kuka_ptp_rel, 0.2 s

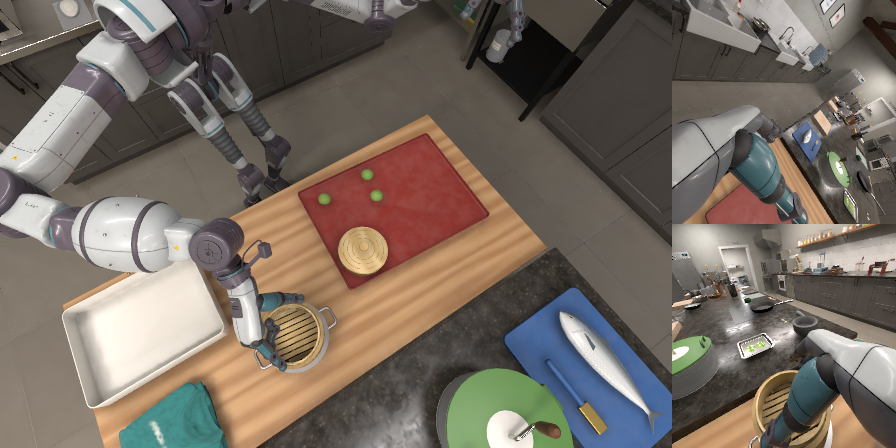R joints 115 79 -91 109 44 -65 120, 780 -527 233, 57 25 -79, 40 -92 0, 86, tips 21 -14 152, 22 130 153, 8 55 93. L joints 66 43 3 110 70 -82 87, 752 321 430, 31 -90 -32, -87 -40 29, 119, tips 21 14 152, 30 -130 154, 6 -130 154. Torso joints 470. Base. Camera 897 -517 996, -23 31 -92, 81 59 0

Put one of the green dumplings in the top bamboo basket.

R: PTP_REL {A1 -0.02, A2 -0.97, A3 1.31, A4 3.06, A5 0.05, A6 -2.67, A7 0.96}
R: GRIP(74.7)
R: SET_thumb({thumb_x 0.2, thumb_y 10.7, thumb_z 2.2})
R: SET_index({index_x 0.1, index_y -5.0, index_z 1.7})
L: PTP_REL {A1 -0.07, A2 0.02, A3 0.09, A4 -0.08, A5 0.07, A6 0.03, A7 -0.10}
